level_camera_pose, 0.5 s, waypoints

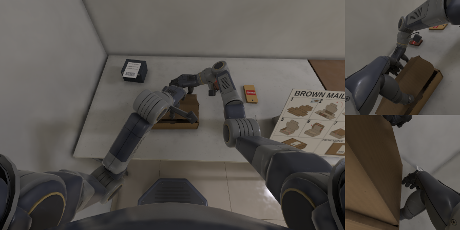R 33 628 483, -34 94 2, -94 -35 7, 75, tips 15 1 124, 21 92 126, 4 92 126, -13 93 122, -28 94 107. L 19 503 324, 6 99 12, -41 14 -90, 75, tips 15 -2 125, 21 -92 125, 4 -92 125, -13 -93 122, -28 -93 108. Base. Head 0 60. Camera 681, 0 87 49, 100 0 0
R508657371466594502406465507075t500500500i500500500m500500500r500500500l500500500 L505626331506599512459514410075t500500500i500500500m500500500r500500500l500500500 B500500500 E500500

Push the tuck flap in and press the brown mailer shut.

R508657371466594502406466507076t501500500r500501500 L505627331515594531461534414076t500500499l500500501 B500500501
